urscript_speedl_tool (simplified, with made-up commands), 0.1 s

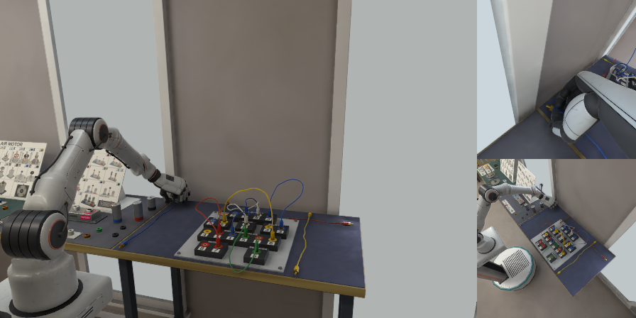R -307 628 1559, 0 94 33, 99 -5 13, 0, tips 24 51 154, 27 78 156, 9 62 100, -14 58 89, -30 56 81. Base. Camera 1477, -1 26 97, 100 2 0

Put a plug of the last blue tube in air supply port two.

speedl(in_tool([-0.012, 0.029, -0.070, 0.00, -0.16, -0.10]), a=5)
rq_move(255)
set_thumb([0.000, 0.011, -0.004])
set_index([0.001, -0.013, -0.007])
set_middle([0.000, 0.001, -0.014])
set_ring([0.000, 0.000, 0.000])
set_little([0.000, 0.000, 0.000])
set_base([0.000, 0.000, 0.00])
